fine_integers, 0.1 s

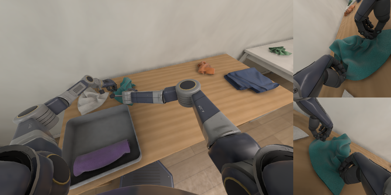R 580 126 819, 13 5 -99, 99 0 13, 0, tips 15 47 120, 21 56 124, 4 56 123, -13 54 122, -28 56 110. L 667 278 817, 17 -3 -99, -69 71 -14, 0, tips 16 -42 122, 21 -57 125, 4 -57 124, -13 -53 121, -27 -55 109. Base. Head 0 52. Camera 109 1 1427, 62 0 -79, 0 -100 0
57975,12553,81935,21703,21848,1995,0,1501,4725,12046,2060,5563,12393,399,5648,12345,-1252,5400,12185,-2755,5596,10955,66748,27832,81668,-11431,27640,-1339,9,1578,-4211,12209,2142,-5750,12522,378,-5690,12422,-1278,-5304,12111,-2735,-5476,10947,0,0,0,-16,9021

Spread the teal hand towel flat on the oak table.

57942,12538,81799,21906,21854,1762,0,1680,5178,11872,2007,5027,12187,402,5484,12330,-1252,5341,12183,-2748,5539,10954,66759,27841,81537,-11414,27655,-1323,0,1671,-5134,11866,2073,-4867,12216,407,-5504,12323,-1281,-5312,12110,-2727,-5471,10948,-13,10,-2,5,9022
